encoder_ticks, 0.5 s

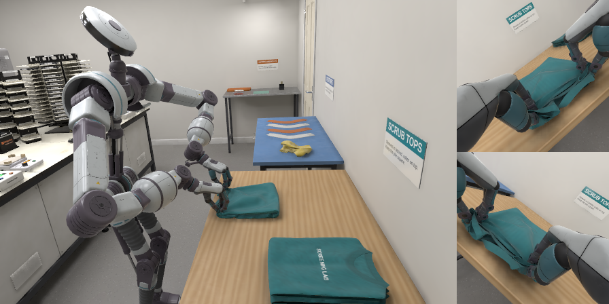R joints 35 54 -73 130 -10 -63 75, 467 -112 37, 23 6 -97, 95 21 24, 0, tips 22 44 153, 31 64 155, 7 63 153. L joints 75 49 -119 131 -11 -72 103, 459 91 41, 24 -6 -97, -95 20 -24, 0, tips 22 -46 153, 29 -66 155, 6 -63 153. Torso joints 558. Base. Camera 695 -1318 763, -13 93 -35, 99 11 -7
2451,2663,1214,3522,1939,1329,2904,0,22,44,153,31,64,155,7,63,153,2896,2602,696,3533,1927,1232,3225,0,22,-46,153,29,-66,155,6,-63,153,558,0,0,2048

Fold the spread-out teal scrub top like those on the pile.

2498,2671,1230,3560,2038,1286,2864,0,25,81,137,28,36,142,7,53,148,2952,2619,714,3570,2021,1238,3188,1,26,-81,137,29,-41,143,7,-53,148,558,0,0,2048
